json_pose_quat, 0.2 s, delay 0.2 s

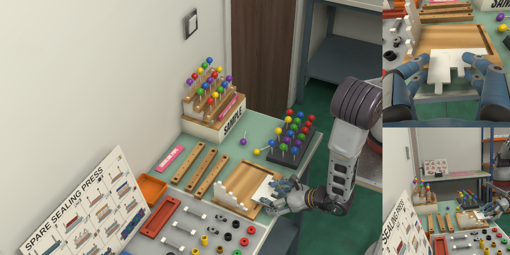R 542 342 34, 87 -5 -49, -6 -100 0, 55, tips 19 -36 146, 18 35 147, -18 40 147, -18 -41 147. Base. Camera 158 1352 1350, 41 -61 -68, -86 -51 -7
{"arm": {"position": [0.542, 0.342, 0.034], "rotation": [0.017, 0.864, -0.024, 0.503], "gripper": 0.055, "thumb": [0.019, -0.036, 0.146], "index": [0.018, 0.035, 0.147], "middle": [-0.018, 0.040, 0.147], "ring": [-0.018, -0.041, 0.147]}, "base": [0.000, 0.000, 0.000]}

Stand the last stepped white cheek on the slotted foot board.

{"arm": {"position": [0.548, 0.337, 0.074], "rotation": [0.035, 0.869, -0.073, 0.488], "middle": [-0.018, 0.027, 0.145], "ring": [-0.018, -0.027, 0.146]}}
